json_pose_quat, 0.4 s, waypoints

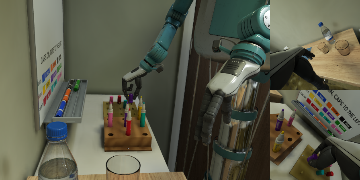R 240 -377 102, 1 0 -100, 85 -53 1, 6, tips 15 31 124, 16 59 126, 6 44 69. L 458 201 256, 0 0 -100, -98 -20 0, 96, tips 15 12 123, 21 -106 124, 4 -106 125. Base. Camera 871 463 466, -59 -75 -30, -80 60 6
{"right": {"position": [0.240, -0.377, 0.102], "rotation": [0.003, 0.873, 0.487, 0.002], "gripper": 0.006, "thumb": [0.015, 0.031, 0.124], "index": [0.016, 0.059, 0.126], "middle": [0.006, 0.044, 0.069]}, "left": {"position": [0.458, 0.201, 0.256], "rotation": [0.001, -0.774, 0.633, 0.000], "gripper": 0.096, "thumb": [0.015, 0.012, 0.123], "index": [0.021, -0.106, 0.124], "middle": [0.004, -0.106, 0.125]}, "base": [0.000, 0.000, 0.000]}

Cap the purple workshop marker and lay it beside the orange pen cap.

{"right": {"position": [0.294, -0.313, 0.156], "rotation": [0.004, 0.839, 0.543, 0.002], "gripper": 0.000, "thumb": [0.016, 0.044, 0.120], "index": [0.018, 0.046, 0.121], "middle": [0.006, 0.044, 0.064]}, "left": {"position": [0.458, 0.201, 0.255], "rotation": [0.000, -0.773, 0.635, 0.003]}, "base": [-0.001, 0.000, 0.000]}
